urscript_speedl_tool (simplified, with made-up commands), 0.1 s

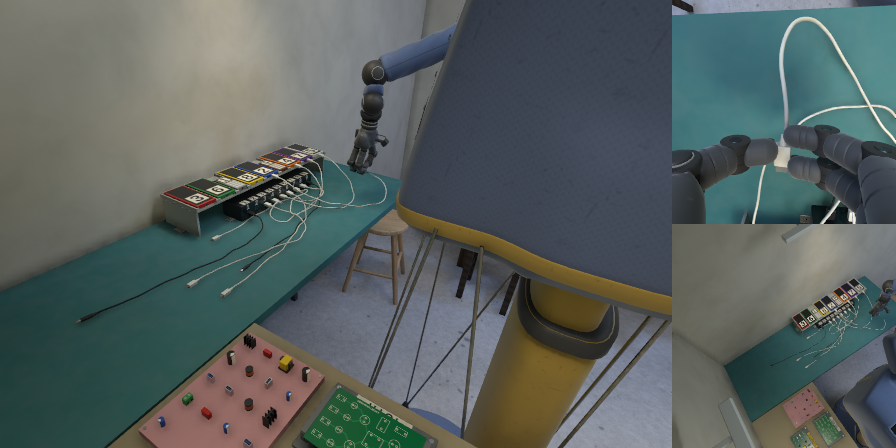R 130 523 1358, -4 99 13, -59 8 -80, 6, tips 0 -17 158, 15 9 161, -15 14 160. Base. Camera 629, 3 49 87, 100 -5 0

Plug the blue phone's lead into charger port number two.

speedl(in_tool([-0.053, 0.251, -0.027, -0.08, -0.05, -0.58]), a=5)
rq_move(255)
set_thumb([0.000, 0.000, 0.000])
set_index([0.000, 0.000, 0.000])
set_middle([0.000, 0.000, 0.000])
set_base([0.000, 0.000, 0.00])
